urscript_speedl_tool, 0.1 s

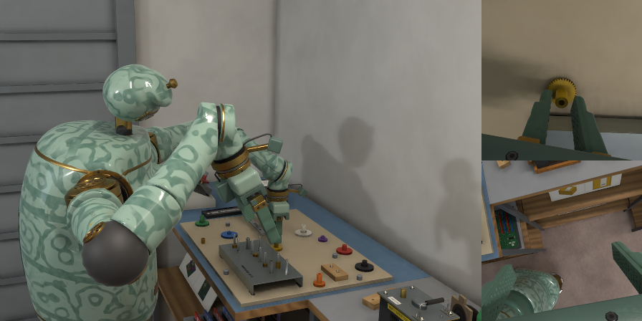R 37 364 978, 39 91 14, 34 0 -94, 110. L 110 629 1579, 1 100 0, 18 0 -98, 23. Base. Camera 680, 0 24 97, 100 0 0

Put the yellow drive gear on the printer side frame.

speedl(in_tool([0.000, 0.000, 0.000, 0.00, 0.00, 0.00]), a=5) # right
rq_move(0) # right
speedl(in_tool([-0.002, 0.001, 0.018, 0.00, 0.00, 0.00]), a=5) # left
rq_move(201) # left
set_base([0.000, 0.000, 0.00])
